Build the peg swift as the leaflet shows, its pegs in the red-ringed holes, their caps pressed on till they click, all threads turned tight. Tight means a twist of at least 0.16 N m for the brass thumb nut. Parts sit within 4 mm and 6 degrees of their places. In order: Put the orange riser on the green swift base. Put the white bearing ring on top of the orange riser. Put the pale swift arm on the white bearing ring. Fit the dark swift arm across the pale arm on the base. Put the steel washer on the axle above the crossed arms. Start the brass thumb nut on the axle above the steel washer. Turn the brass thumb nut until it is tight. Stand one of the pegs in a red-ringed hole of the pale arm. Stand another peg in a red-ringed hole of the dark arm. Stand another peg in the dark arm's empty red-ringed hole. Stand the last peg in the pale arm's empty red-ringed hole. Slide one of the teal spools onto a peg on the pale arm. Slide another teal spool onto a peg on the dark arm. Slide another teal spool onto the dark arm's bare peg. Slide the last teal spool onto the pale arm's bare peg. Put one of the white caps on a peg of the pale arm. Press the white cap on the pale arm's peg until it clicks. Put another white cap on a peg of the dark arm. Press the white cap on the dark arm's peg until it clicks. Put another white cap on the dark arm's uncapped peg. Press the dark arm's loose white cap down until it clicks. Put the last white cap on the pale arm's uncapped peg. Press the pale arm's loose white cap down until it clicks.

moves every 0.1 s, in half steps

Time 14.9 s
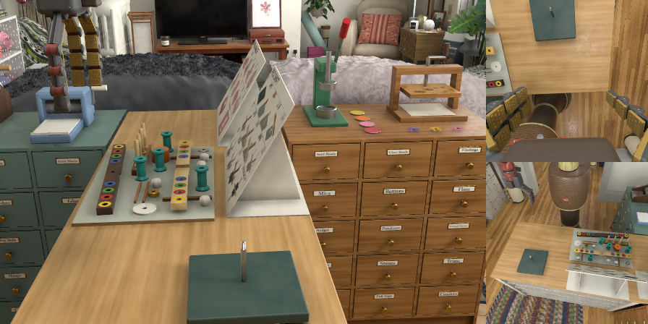C521 R438552441499600500503500400132e371408472

R497496501
B503497500
B510490500
R500498500 B519482500
B524477499
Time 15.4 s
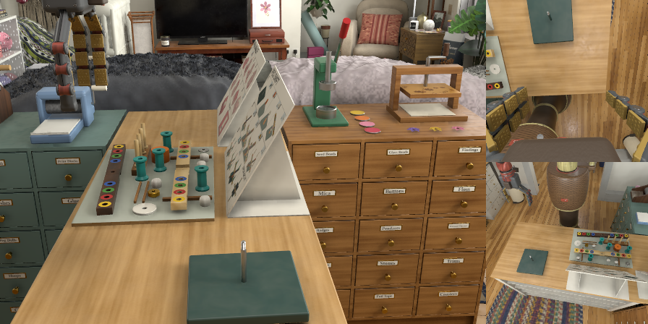C521 R443551437500600500503500400132e375408468

B523478499
B516484500
hold
hold
hold
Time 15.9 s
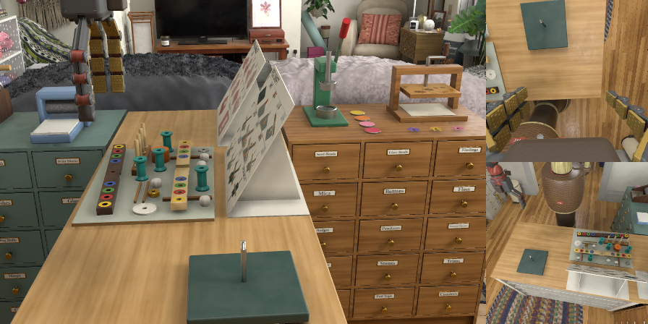C521 R448551431499600500503500400132e380407462

hold
hold
hold
hold
hold
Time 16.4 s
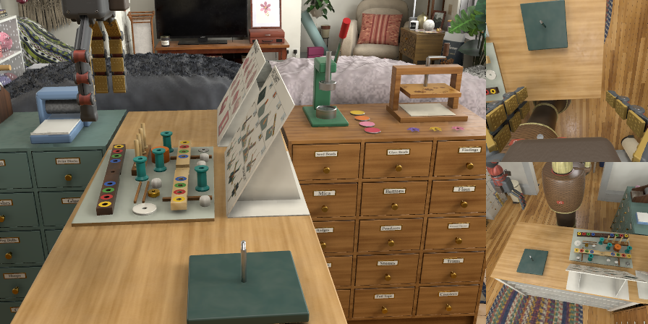C521 R449552431499600501503501400132e382408462

hold
hold
R495478513
R498466526
R497468559500502500500
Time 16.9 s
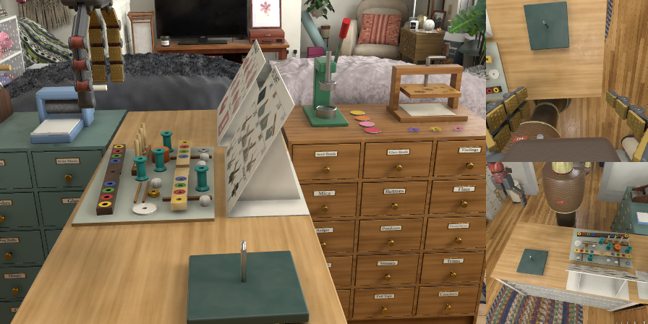C521 R448548434500600500503500400132e379406464

R492488590500504500460
R490510612500504500460
R490526616500504500460
R490536616502506501500
R490540612503506499500
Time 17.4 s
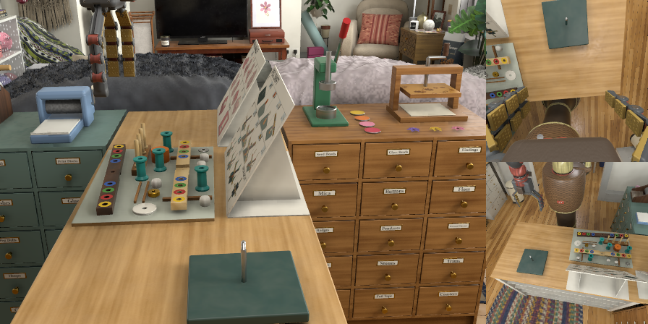C521 R447552459499600499499499400130e378405474

R490544609503506499460
R490544609503506499460
R489544611503506499460
R490542612503506499462
R490542612503506499500
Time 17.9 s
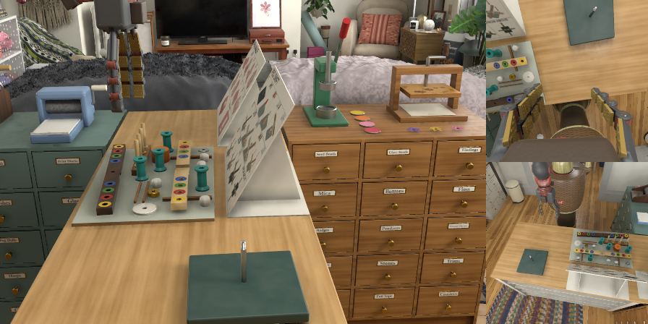C521 R445563487499600499493499400089e384408486

R491544610503508499500
R491544610503508499500
R491542610504510500500
R491542610504510500500
R491542610504510497500
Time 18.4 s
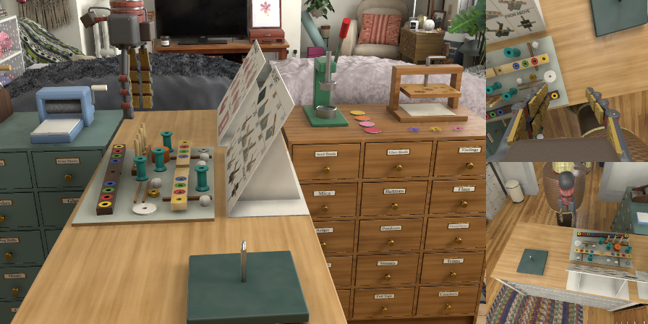C521 R443576518499600499485499401070e391415501

R491542610503508499500
R490542609503508499500
R491544610503510499500
R491544610503510499500
R492542608503510499500
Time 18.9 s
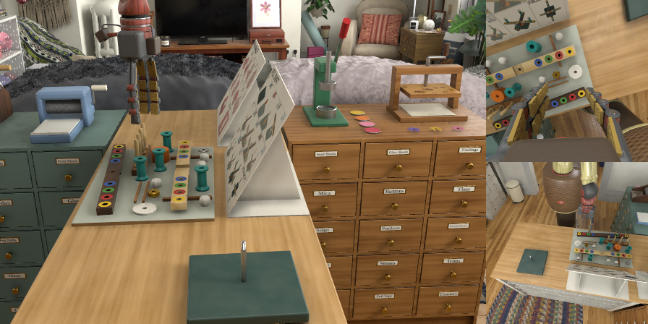C521 R442587546499600499477499403070e396425519

R492542608503508499500
R491542610503508499500
R491542610503508499500
R491542610503506499500
R491542610504506500500
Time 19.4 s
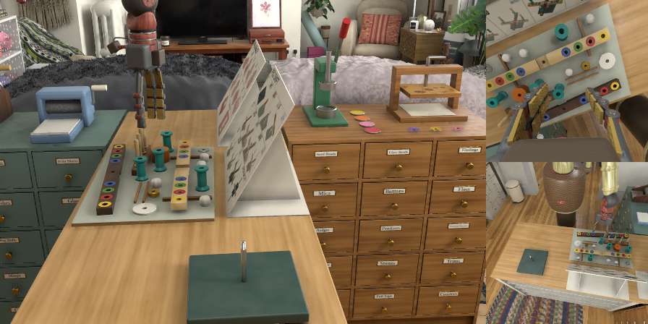C521 R440599574500600499471498404070e397438537

R491542610504506500500
R492542608503506499500
R492542608503506499500
R493542611
R491550605503504499500
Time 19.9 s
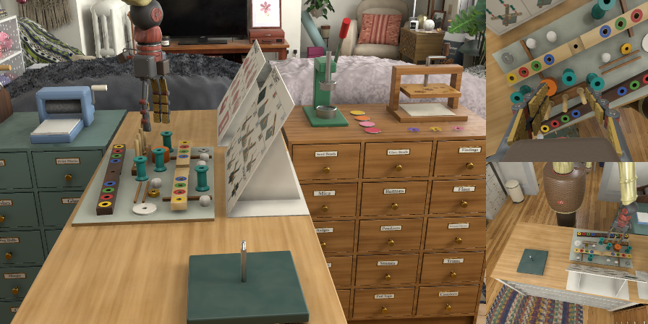C521 R438610602500600499466499406070e396453554

R493554597503504499500
R494556569
R497548541
R498528513
R499508502
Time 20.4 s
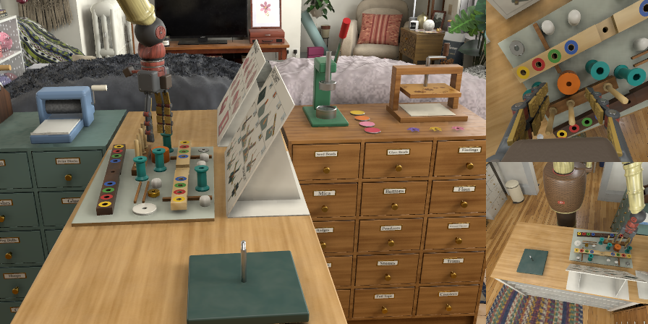C521 R437622615500600499465499406070e396469564

hold
R497496496
hold
hold
hold
R499494497
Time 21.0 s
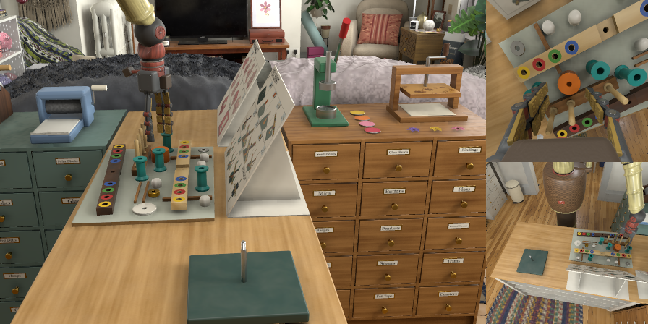C521 R437622615500600500465500406070e396469564

R497492496
hold
R497496496
hold
hold
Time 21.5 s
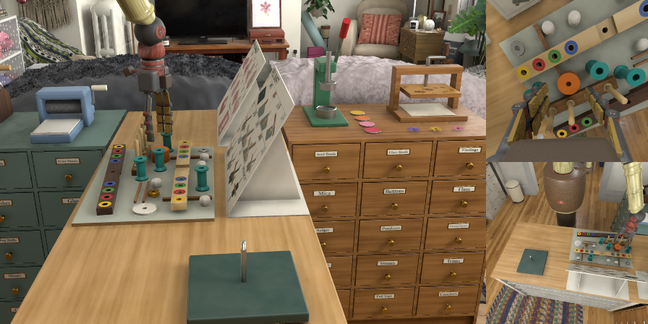C521 R437622615500600500465500406070e396468564

R502504492
R505514487
R502526487
R500532496
R498538499
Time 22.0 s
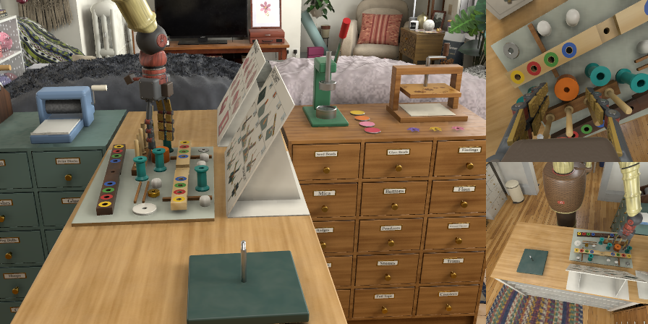C521 R438628614500600500465500406070e397472564

R498538499500500500473
R497534496
R497526496
R497514496
hold
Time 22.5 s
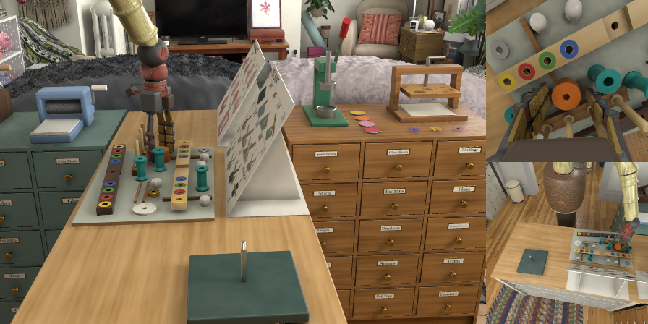C521 R438636613499600500465500406066e399480565

R498496499
hold
hold
hold
hold
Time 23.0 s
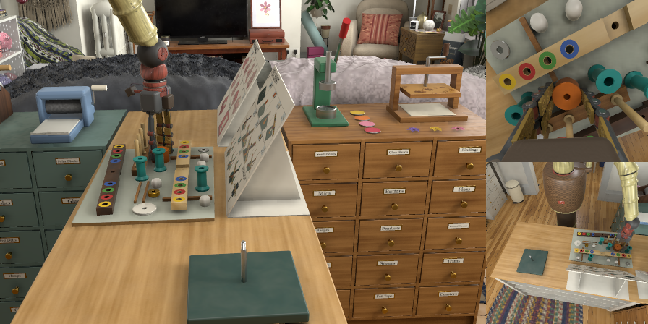C521 R438636613499600500465500406049e399480565

R498472499
R498444499
R500410500
R497396492
R503398481
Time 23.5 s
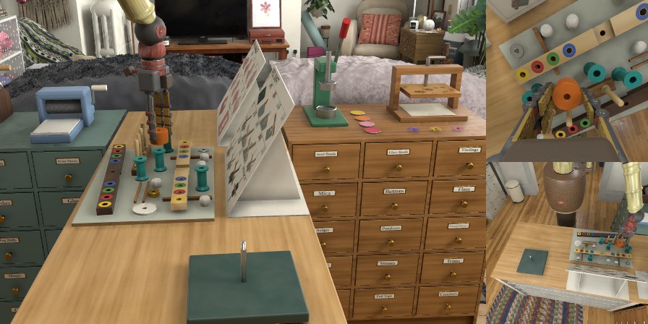C521 R438618613500600501465501406049e396467563

R511414465
R522436439500498500500
R532452415500496500500
R537468396498494499500
R537480391497494501500
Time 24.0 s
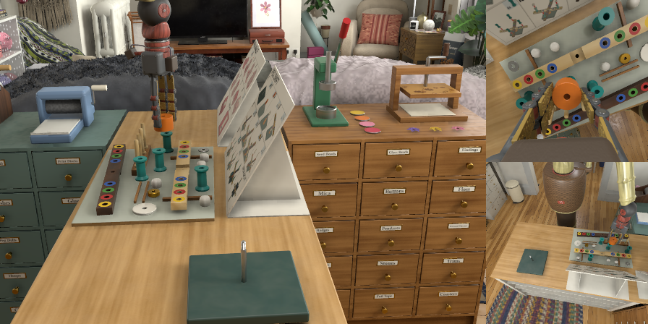C521 R444606597500600501467501406049e399452551

R535488390497494501500
R537492391498494499500
R539494392498492499500
R540494390498492499500
R540492390498492499500
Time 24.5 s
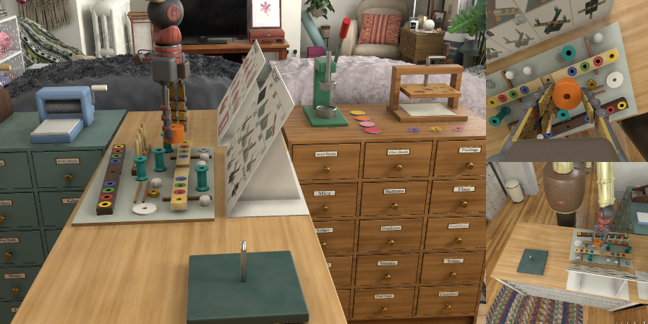C521 R455605567500600501473500404049e406447536

R538494389498490499500
R537494391498490499500
R537494391498490499500
R539492392498488499500
R537494391498488499500
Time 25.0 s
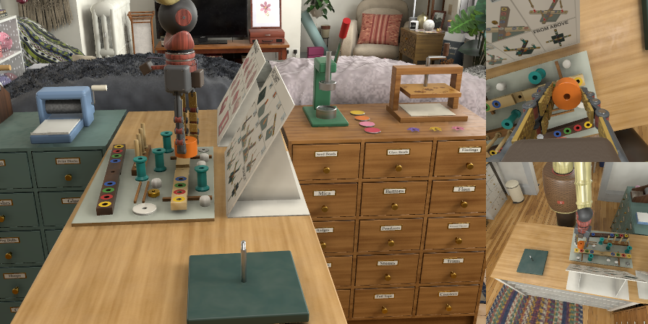C521 R465604540500600500483500401049e413445520

R537494391498488499500
R537494391498490499500
R539494392500490500500
R539494392500490500500
R540494390498490499500
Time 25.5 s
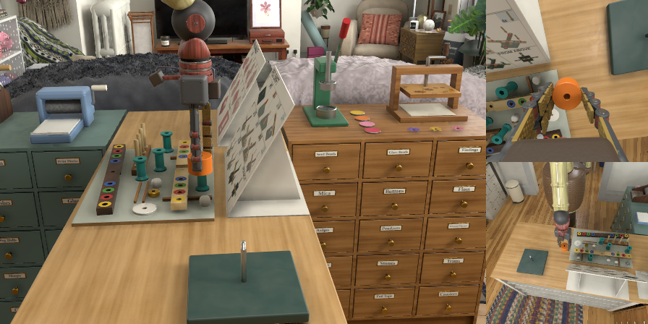C521 R475604513499600501492501400049e419445503

R539492392498490499500
R539492392498490499500
R537492391498492499500
R537494391498492499500
R537494391498492499500
